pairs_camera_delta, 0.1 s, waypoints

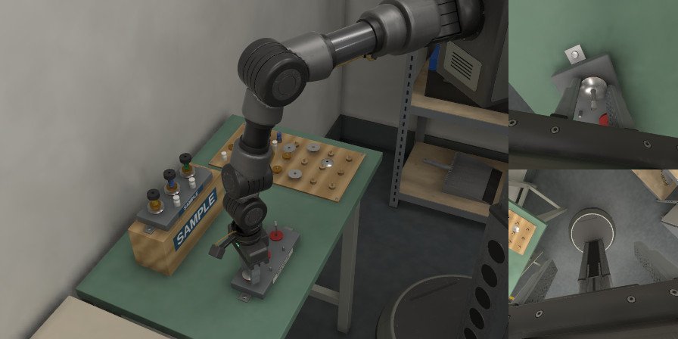R 590 -497 1555, 5 77 64, 93 -28 26, 110. L -9 236 1426, 5 76 64, -46 -55 69, 36. Base. Camera 1125, -5 -77 -64

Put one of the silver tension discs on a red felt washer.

R: position x=+0 y=+0 z=+0 | L: position x=+1 y=+0 z=-1 rotation rx=+0.0 ry=+0.1 rz=-0.1 grip=+10 | base forward=+1 left=+0 turn_left=+0.0
